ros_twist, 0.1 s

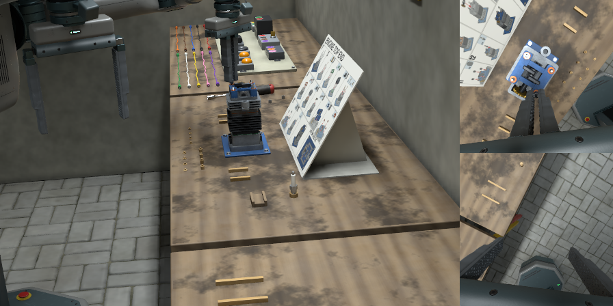R 732 -405 348, 0 1 -100, -64 -77 0, 128. L 620 390 197, 0 -1 -100, -34 -94 1, 9. Base. Camera 1492 -1371 734, -42 83 -36, 90 43 -6

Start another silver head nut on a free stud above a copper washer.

right_twist: {linear: {x: 0.000, y: 0.000, z: 0.000}, angular: {x: 0.00, y: 0.00, z: 0.00}}
right_gripper: {position: 0.128}
left_twist: {linear: {x: 0.000, y: 0.000, z: 0.000}, angular: {x: 0.00, y: 0.00, z: 0.00}}
left_gripper: {position: 0.024}
cmd_vel: {linear: {x: 0.000, y: 0.000}, angular: {z: 0.00}}
